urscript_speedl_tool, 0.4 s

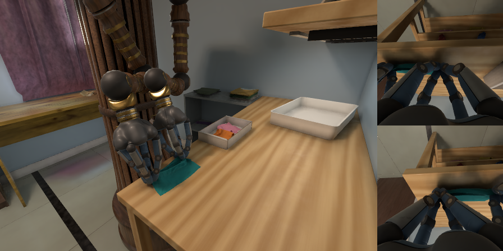R -135 347 428, 25 94 -22, 97 -23 8, 4, tips 0 -10 184, 9 0 183, -3 13 182, -9 1 183. L -40 347 546, 28 91 -30, -1 31 95, 2, tips 0 10 180, 12 2 180, -2 -11 180, -11 -1 180. Base. Camera 1178, -1 40 92, 100 4 0

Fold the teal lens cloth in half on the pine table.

speedl(in_tool([0.000, 0.000, 0.000, 0.00, 0.00, 0.00]), a=5) # right
rq_move(255) # right
set_thumb([0.000, 0.000, 0.000]) # right
set_index([0.000, 0.000, 0.000]) # right
set_middle([0.000, 0.000, 0.000]) # right
set_ring([0.000, 0.000, 0.000]) # right
speedl(in_tool([0.000, 0.000, 0.000, 0.00, 0.00, 0.00]), a=5) # left
rq_move(255) # left
set_thumb([0.000, 0.000, 0.000]) # left
set_index([0.000, 0.000, 0.000]) # left
set_middle([0.000, 0.000, 0.000]) # left
set_ring([0.000, 0.000, 0.000]) # left
set_base([0.000, 0.000, 0.000])
